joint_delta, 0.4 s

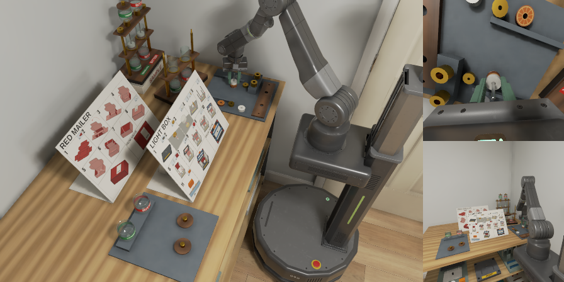R joints 22 51 84 1 44 45, 519 -254 44, 0 1 -100, 92 39 0, 30. Torso joints 534. Base. Camera 162 1042 1165, 22 -61 -76, -94 -34 0

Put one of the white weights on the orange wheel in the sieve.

R500509501500490500470 B500500500
